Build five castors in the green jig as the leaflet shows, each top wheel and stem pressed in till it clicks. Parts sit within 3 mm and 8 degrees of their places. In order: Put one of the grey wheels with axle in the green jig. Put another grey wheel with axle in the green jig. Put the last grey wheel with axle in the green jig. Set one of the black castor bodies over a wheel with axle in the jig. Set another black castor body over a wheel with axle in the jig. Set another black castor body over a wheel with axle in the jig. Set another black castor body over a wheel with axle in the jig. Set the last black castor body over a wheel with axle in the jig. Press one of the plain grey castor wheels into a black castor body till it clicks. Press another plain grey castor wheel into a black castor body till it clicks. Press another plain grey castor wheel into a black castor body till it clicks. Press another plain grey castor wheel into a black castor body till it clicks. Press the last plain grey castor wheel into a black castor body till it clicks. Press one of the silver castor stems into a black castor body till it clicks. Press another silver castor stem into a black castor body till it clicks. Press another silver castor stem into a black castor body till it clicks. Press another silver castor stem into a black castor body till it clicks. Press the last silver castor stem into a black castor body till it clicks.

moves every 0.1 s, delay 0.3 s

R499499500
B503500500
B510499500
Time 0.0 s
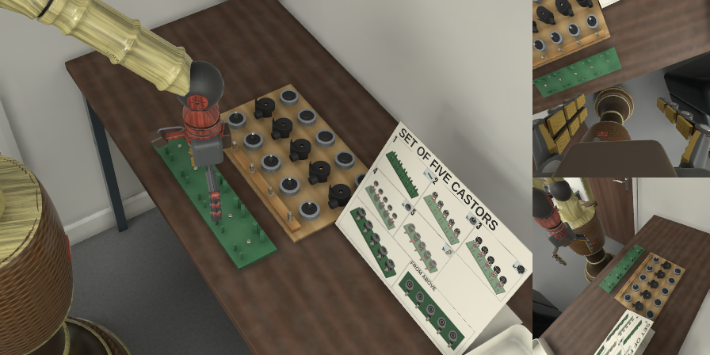C551 R476802488500600500524500403132e389673488

B520497500
B528495500
R502500499 B534495500
B535495500
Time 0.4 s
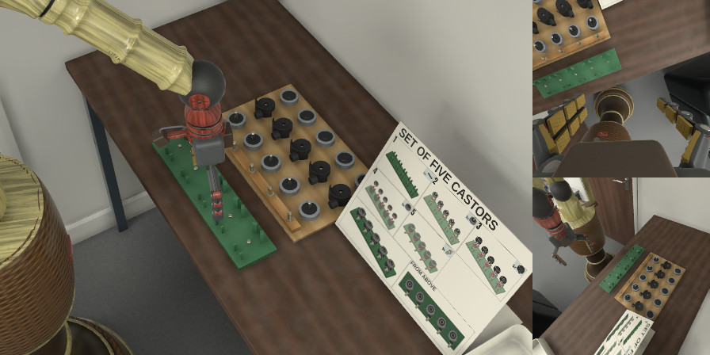C551 R477801489501600500524500403132e391673489

B533495500
B528496500
B520497500
hold
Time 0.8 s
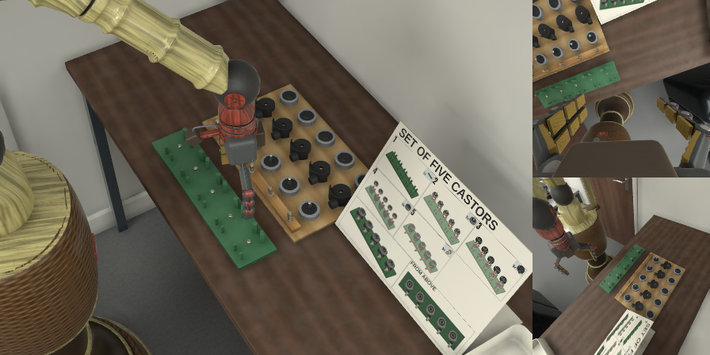C551 R492802490500600500524500403132e404673490

hold
hold
R499498500
hold
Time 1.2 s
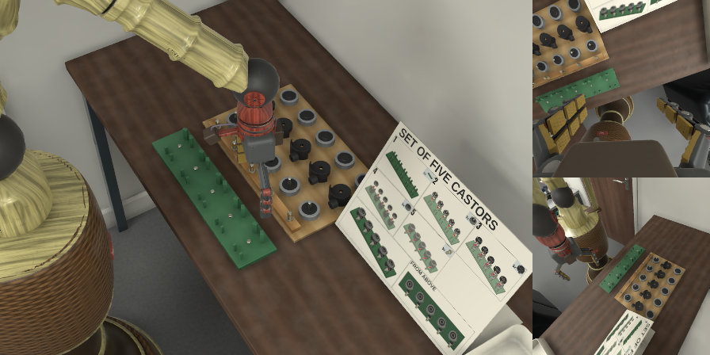C551 R498802490500600500524500403132e411673490

hold
hold
hold
hold
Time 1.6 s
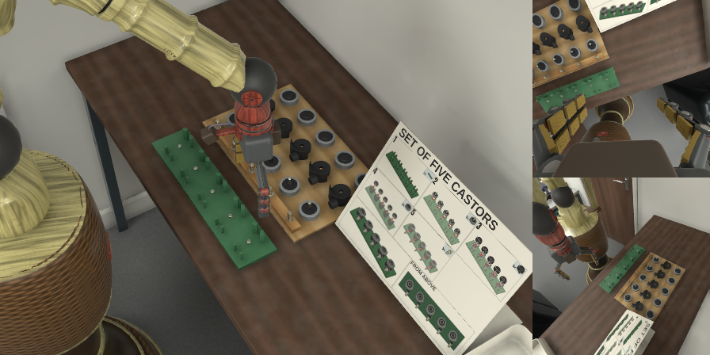C551 R498802490500600500524500403132e412673490

R498501505500500500460
R498504512500499500460
R496510524500498500460
R494514534500497500500
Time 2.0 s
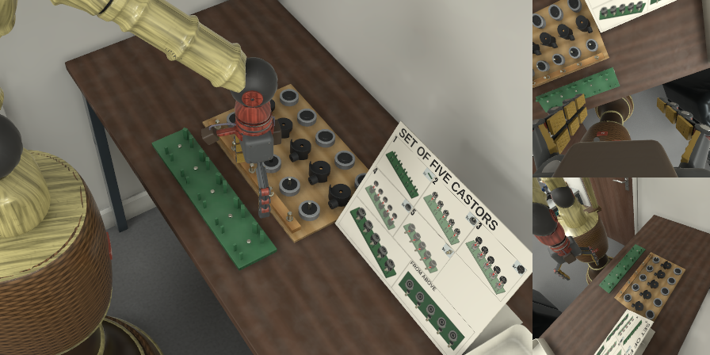C551 R498802490500600500524500403132e412673490

R492520545500496500500
R492522551501496500460
R491524553501496500460
R491523553501495499460
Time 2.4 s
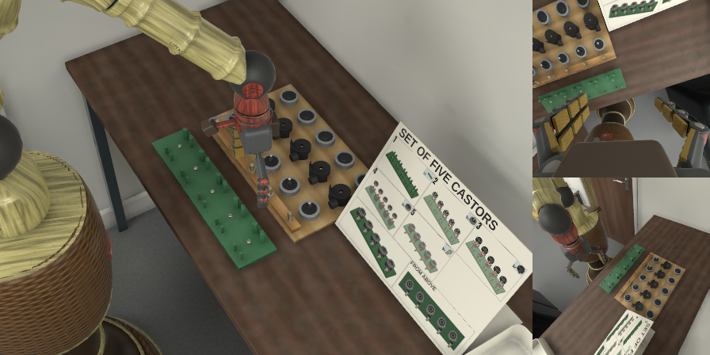C551 R496808504500600499528499404118e414674495

R491523553501495499464
R491523553501496500500
R492523554501496500500
R492524553501495500500
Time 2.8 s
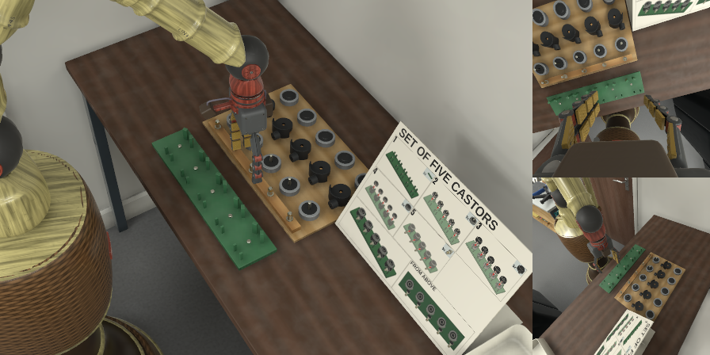C551 R493818525500600499534499406082e419678504

R492524553502495500500
R491523553502496500500
R492523553502496500500
R492523553501495499500
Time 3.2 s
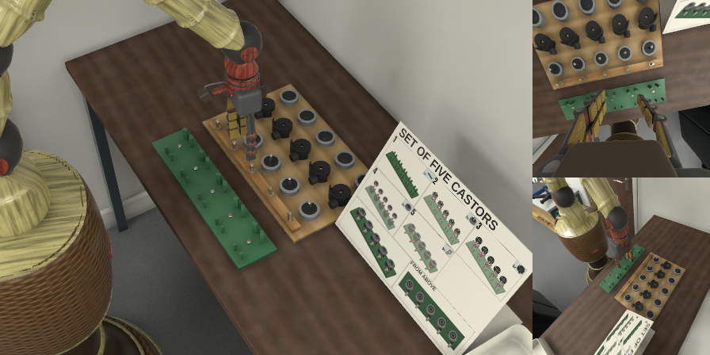C551 R490828547500600498539498408064e425684516

R492523553501495500500
R492523553501495500500
R492523553502496500500
R492523552502496499500
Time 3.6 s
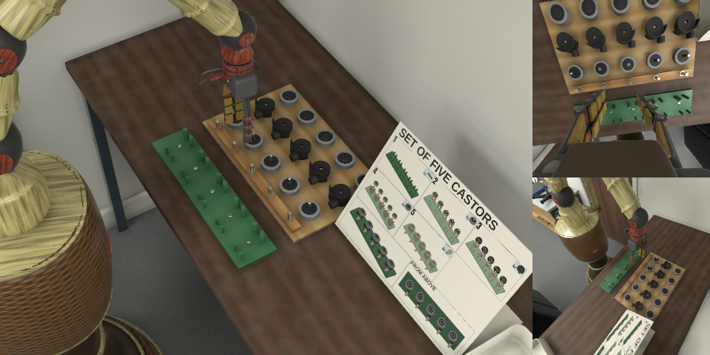C551 R487838569500600498545498411064e429692529

R493521550502496499500
R494520544501496500500
R495518532501497500500
R497516520
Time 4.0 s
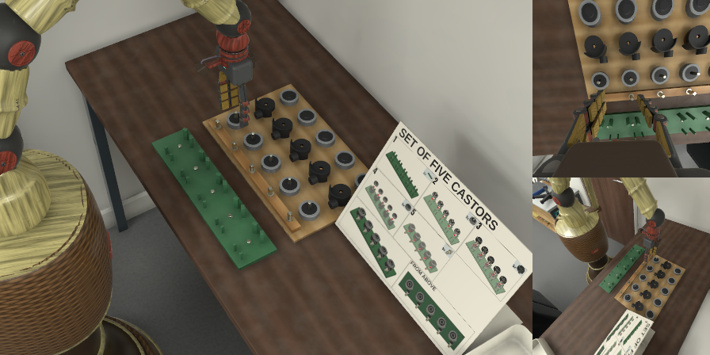C551 R483848591500600499550499413064e431702543

R498513509
R500510503
R500506500
hold
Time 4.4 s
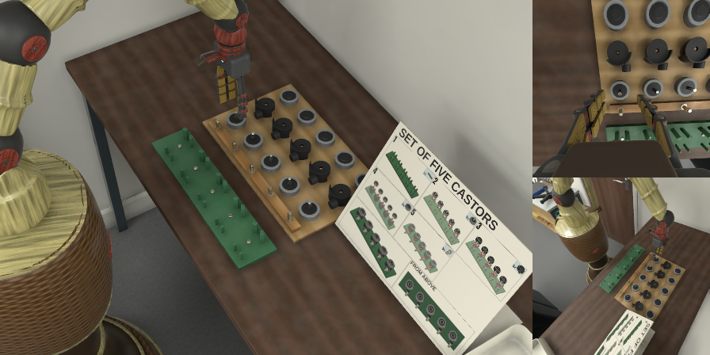C551 R482856601500600499552499415064e433709551

hold
hold
hold
R499498498
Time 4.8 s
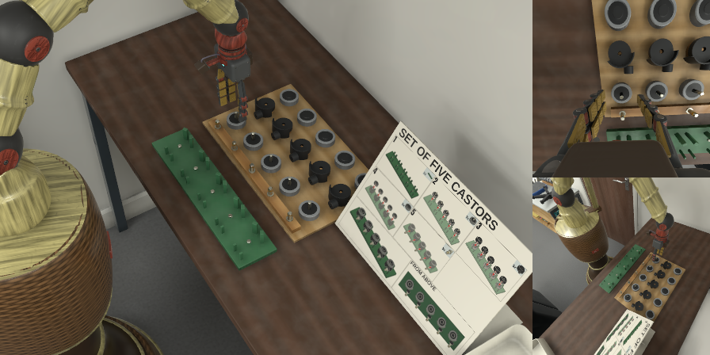C551 R482858601500600499552499415064e433710551

R500500498
R500505499501499500500
R501512499
R501519499
R501519499
R499515499
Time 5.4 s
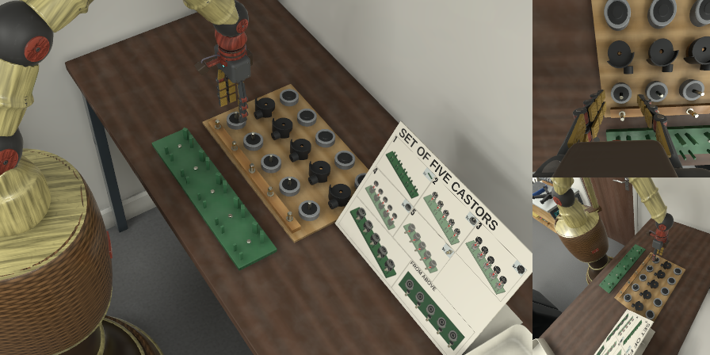C551 R482859601500600500553500415064e434711551

R499507498
hold
hold
R499498499
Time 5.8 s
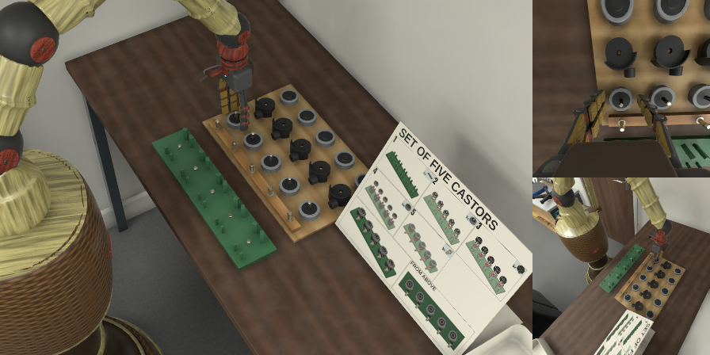C551 R483867601500600500553500415064e436716554

R499499499500500500460
R499499499500500500460
R499498499500500500460
hold
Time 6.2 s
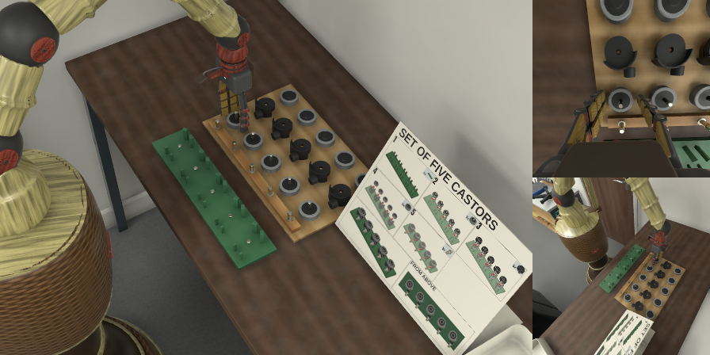C551 R483867601500600500553500415064e436716554

hold
R500498499501500500460
R500498499501500500460
R499498499500500500460
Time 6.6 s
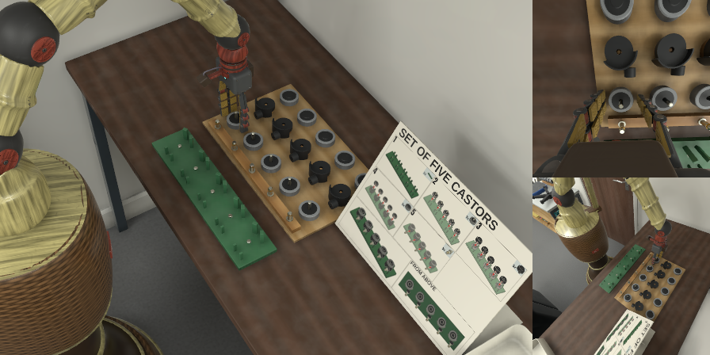C551 R483867601500600500553500415058e436716554

R499498499500500500490
R499498499500500500490
R499498499500500500490
hold
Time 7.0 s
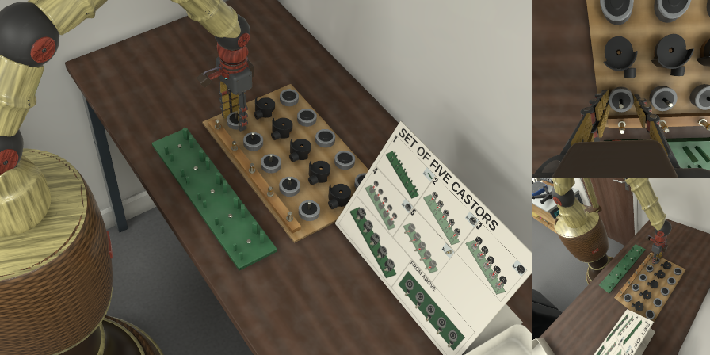C551 R483867601500600501553500415048e437716553

hold
hold
hold
hold
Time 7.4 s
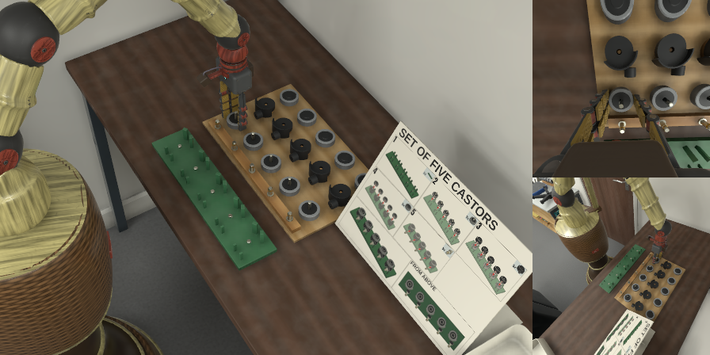C551 R483867601500600500553500415047e436716554

hold
hold
R499497498
R499496497
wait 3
R499493499
R499485499
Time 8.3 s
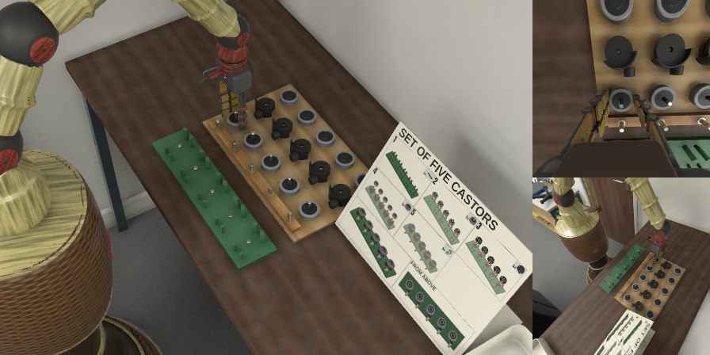C551 R483867601500600501553500415047e436716553

R498471498
R495462496
R481464488
R464474478
R453486471
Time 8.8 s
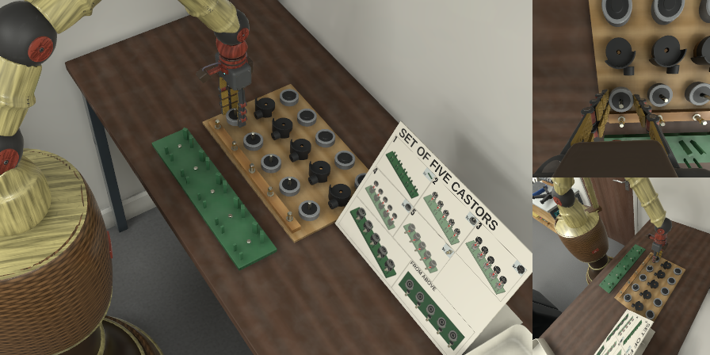C551 R482860601500600501553500415047e433709550

R449493469
R450497468
R453498470
R461501475
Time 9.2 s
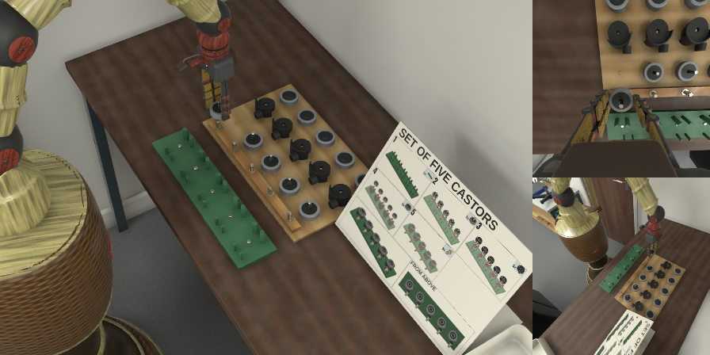C551 R468851592501600501553500415047e423697543

R471505482
R484509490
R493510495
R497508498
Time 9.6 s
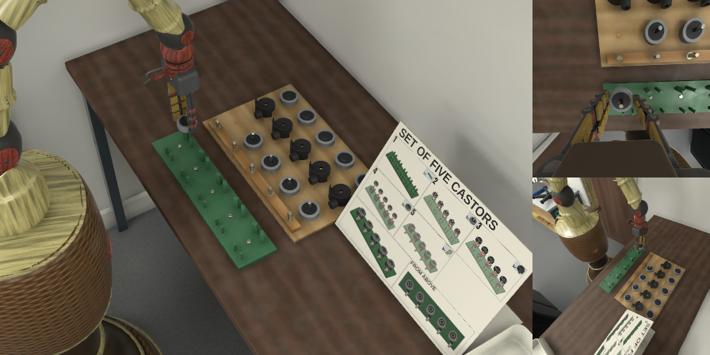C551 R451851581501600501553500415047e415693539

R499503499
hold
hold
R499504499
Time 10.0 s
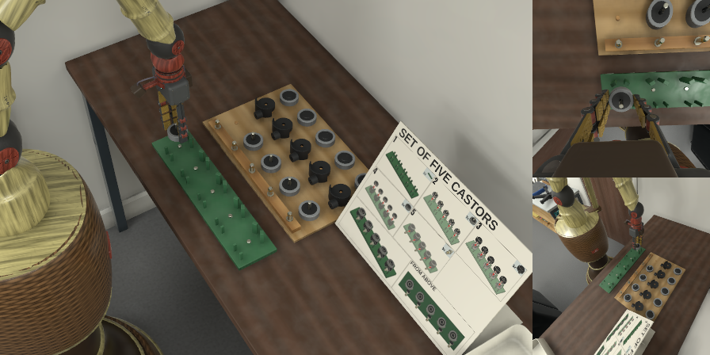C551 R448856579500600500553500415047e416694541

R498510499
R499517499
R500518499
R500516499
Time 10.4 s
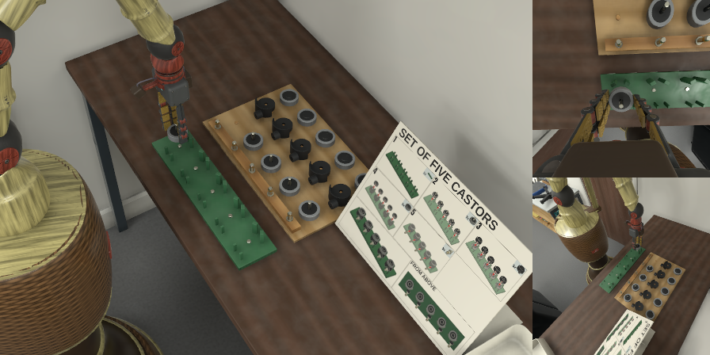C551 R448857579500600500553500415047e417696542

R500510499501501499500
R499506499
R499505499
R499503499
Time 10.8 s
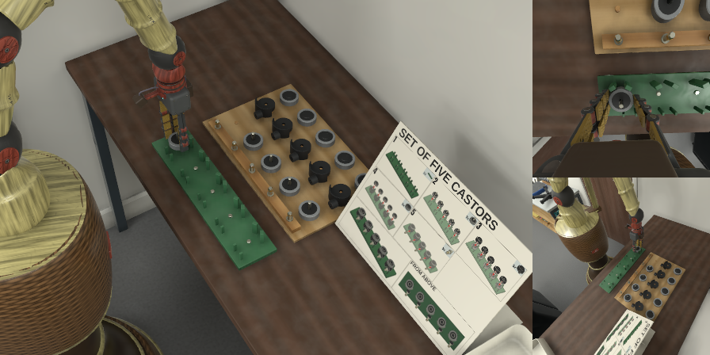C551 R448864580500600500553500415047e419700545

hold
hold
R499499499500500500510
hold
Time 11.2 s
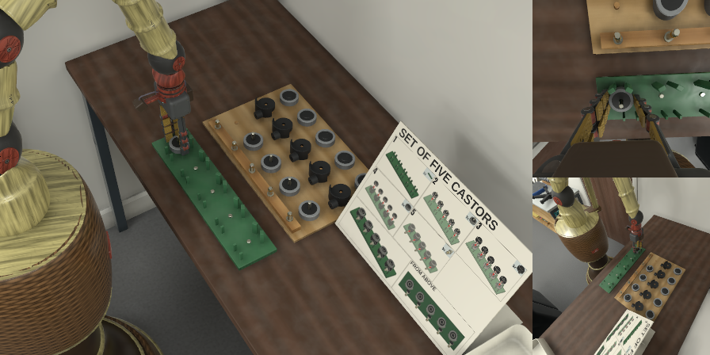C551 R448866580501600501552500415047e420702546

hold
hold
hold
hold
hold
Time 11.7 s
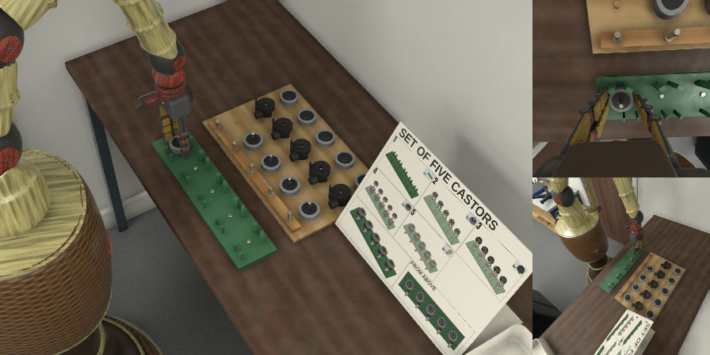C551 R448867580501600500552500415058e420702546

hold
R499493499500500500506
R500487499
R501476499
R504469499
R519468501
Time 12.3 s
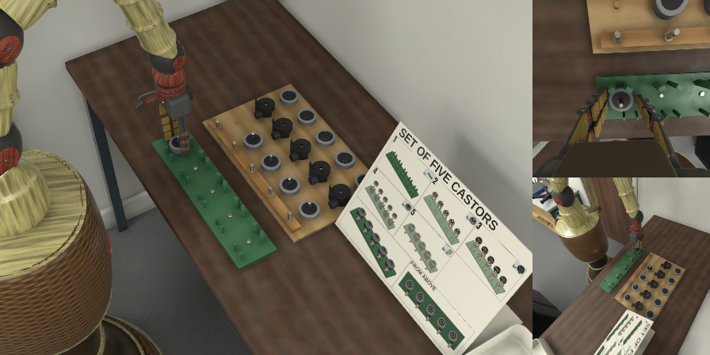C551 R448864580501600500552500415058e419700545

R535476501
R549487503
R554496503
R555499503500499500500
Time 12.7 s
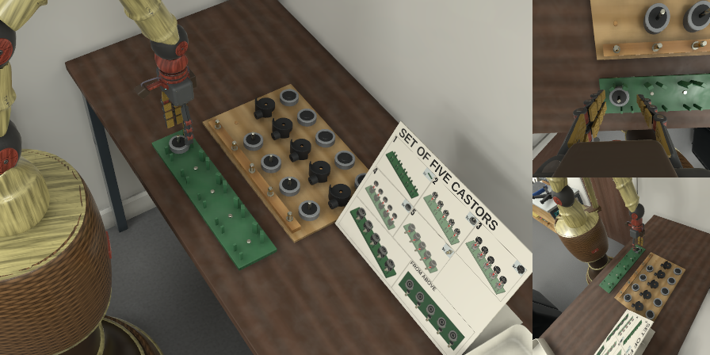C551 R452854580501600501552500415064e417695541

R553499502
R550498502
R545499501
R536502501
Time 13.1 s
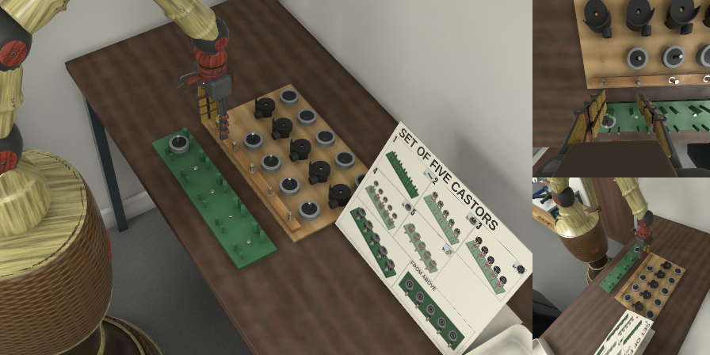C551 R477853582499600501553501415064e430700539

R524506500
R512508500
R505507500
R500505499
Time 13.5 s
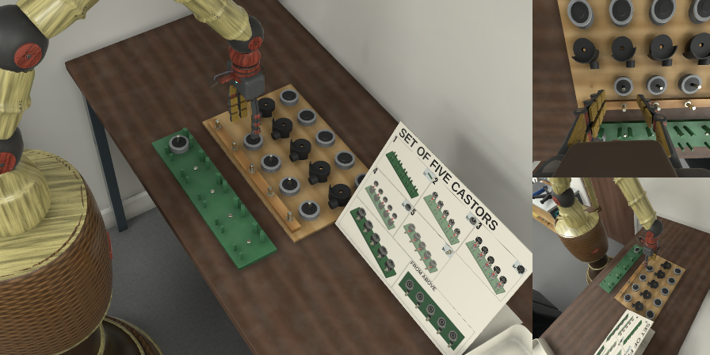C551 R492854583499600500553501415064e438706540

hold
hold
hold
R500503499
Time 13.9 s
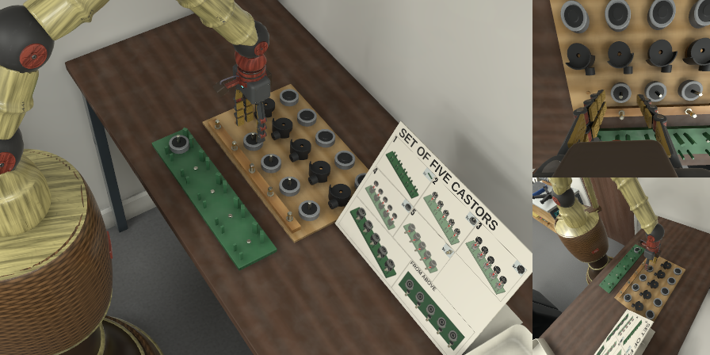C551 R494857583500600500553500415064e440708541

R500509500
R500517500500501500500
R499521500
R499519499
R499512498
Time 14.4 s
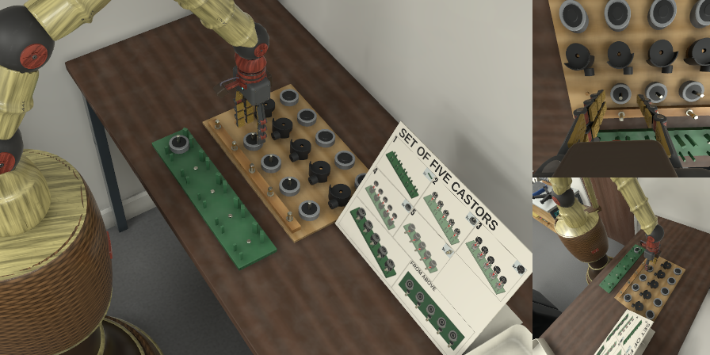C551 R494860583500600500553500415064e441711542

R499504498
hold
hold
R500498499500500500460
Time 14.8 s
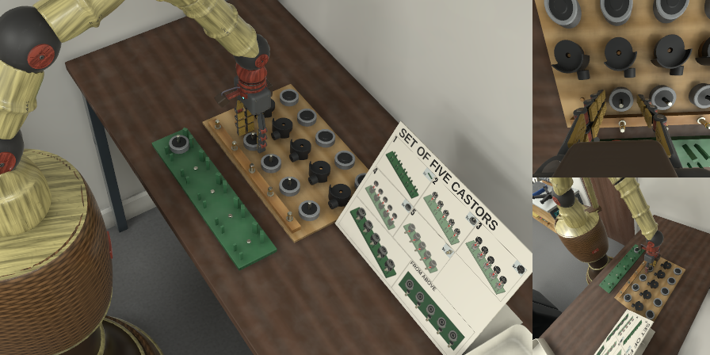C551 R494867583500600500552500415064e443715543

R500498499500500500460
R500498499500500500460
R499498499
hold
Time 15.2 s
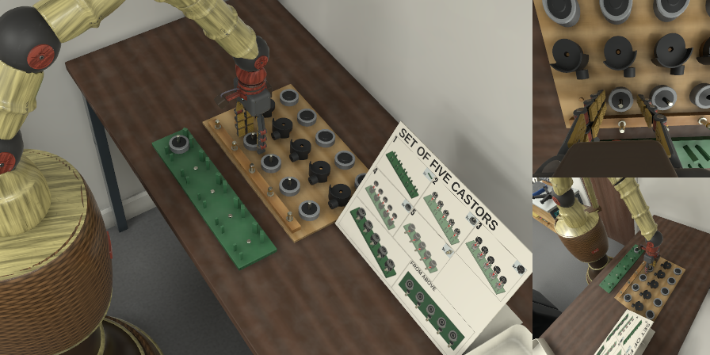C551 R494867583500600500552500415064e443715543

R499498499500500500460
R499498499500500500460
R499498499500500500490
R499498499500500500490
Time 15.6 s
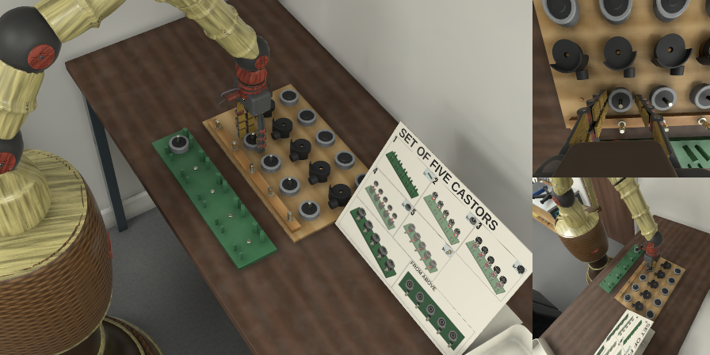C551 R494867583500600500552500415049e443715543

R499498499500500500490
hold
hold
hold
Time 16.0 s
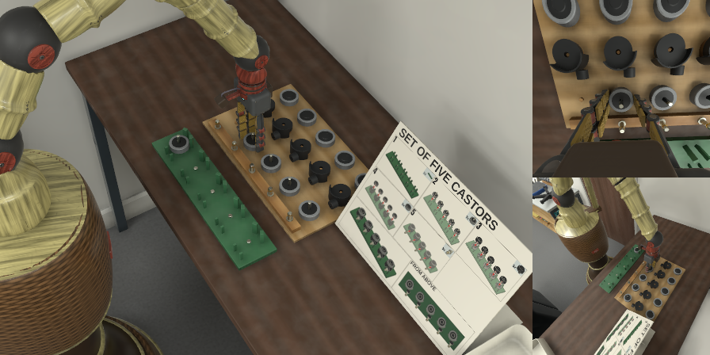C551 R494867583500600500552500415048e443715543

hold
R500493499
R499485499
R498472498
R494463496
R480465487
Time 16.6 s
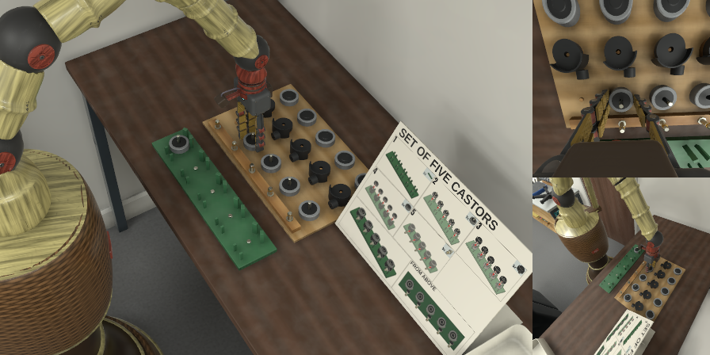C551 R494866583500600500552500415047e442713543

R464474478
R452487470
R449493469
R450497468
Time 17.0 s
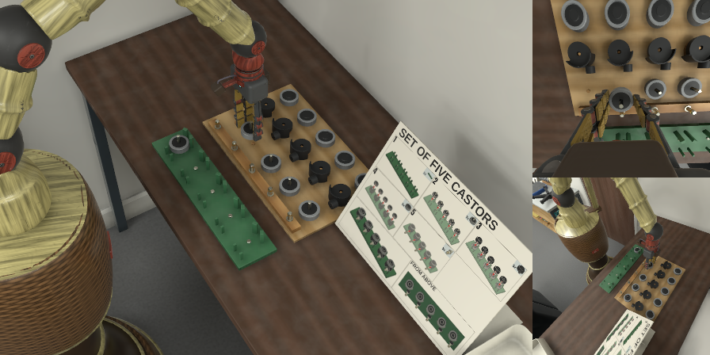C551 R489854580500600500552500415047e434702537

R453498471
R461502475
R471505482e494496498
R484509489e502502503
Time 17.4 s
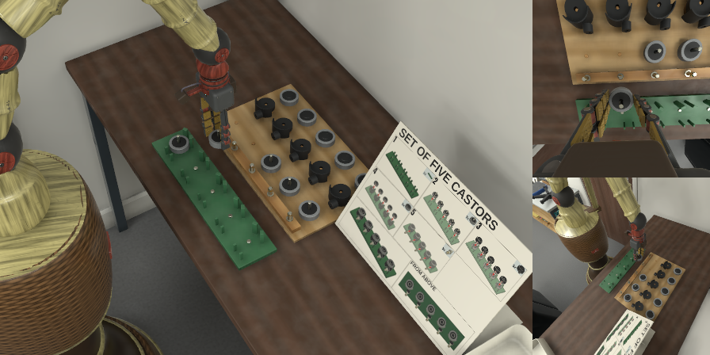C551 R469851568501600500552500415047e424693531

R493510495500500500500e506506506
R497508498e506506505
R499503499e503503503
Re502502501
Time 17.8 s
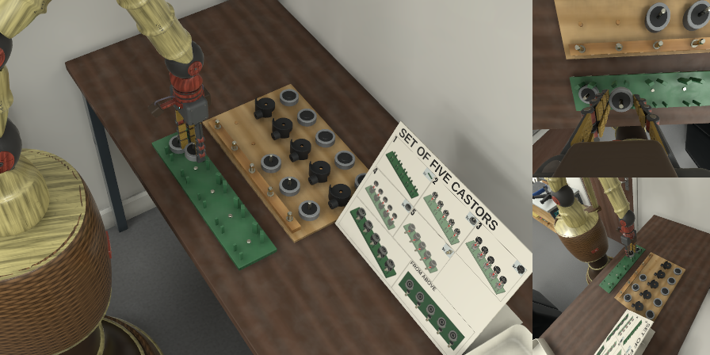C551 R459854562500600500552500415047e423693531

hold
hold
hold
hold
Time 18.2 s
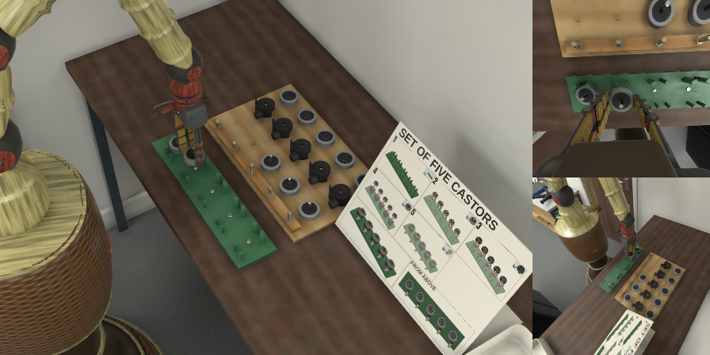C551 R459856562500600500552500415047e423693531

R499503499
R499508499
R499515499
R501517500501499500500
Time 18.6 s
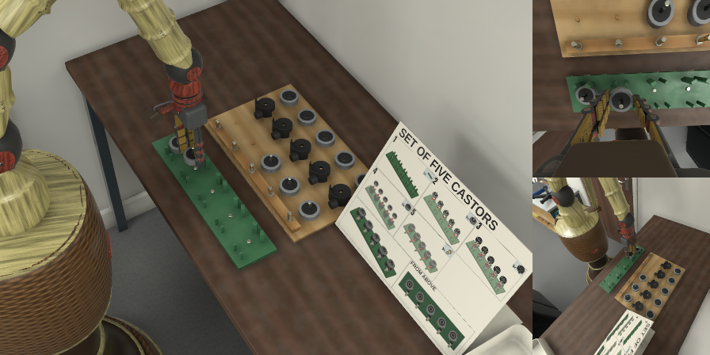C551 R459857562500600500552500415047e423694531

R500516499
R500511499
R499507499
R499504499
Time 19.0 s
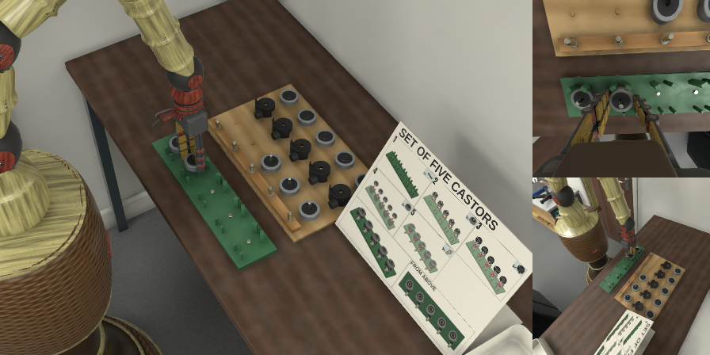C551 R459864562500600501553501415047e427699534

R499502499
hold
hold
R499500499500500500510
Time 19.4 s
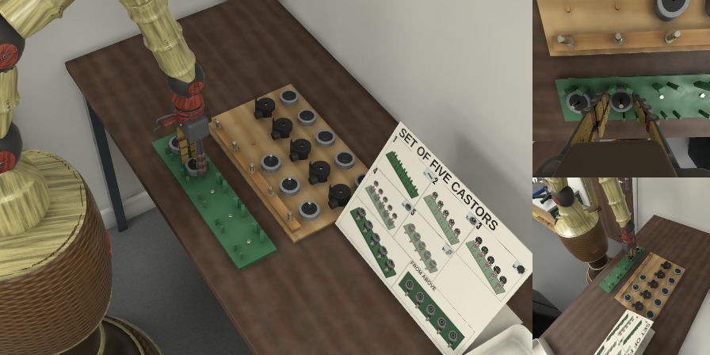C551 R459866562500600501553500415047e428700535

hold
hold
hold
hold
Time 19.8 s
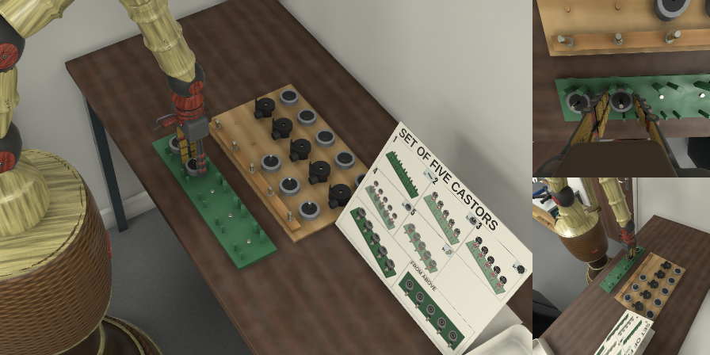C551 R459866562500600500553500415047e428701536

hold
hold
hold
hold
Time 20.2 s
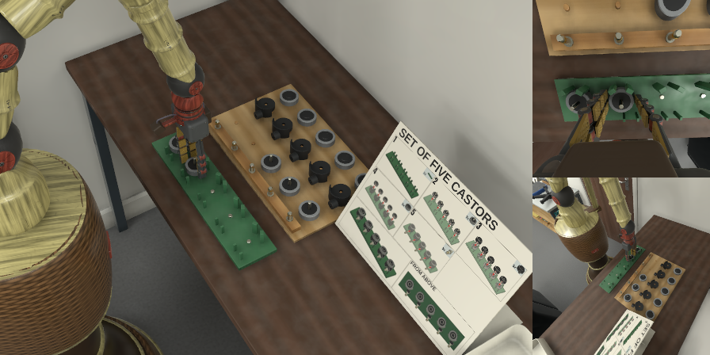C551 R459867562500600500553500415058e429701536

hold
R500493499500500500506
R500487499
R501476499
R504469499
R519469500
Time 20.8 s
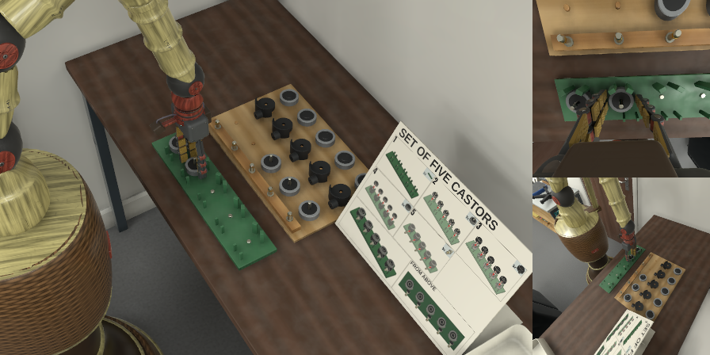C551 R459865562500600500553500415058e427699535

R536476501
R550487503
R555496504
R554500503
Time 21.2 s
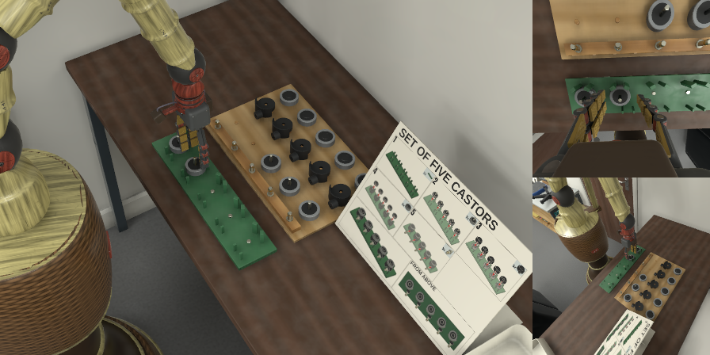C551 R464854562501600501553500415064e426694530

R553499503500501499500
R550498502
R545499501
R534503501
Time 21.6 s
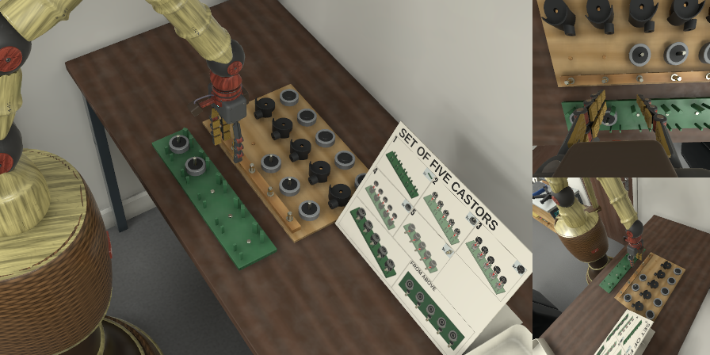C551 R486853564499600500553501415064e436700530

R523506501
R511509500
R505507499
R500505498
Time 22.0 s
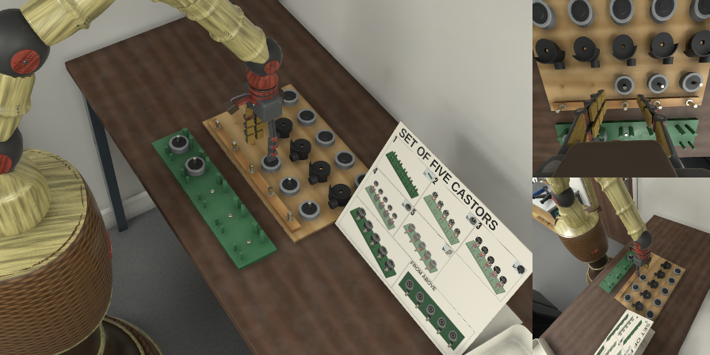C551 R503854565499600500552501415064e444706530

R500500499
hold
hold
R499503499
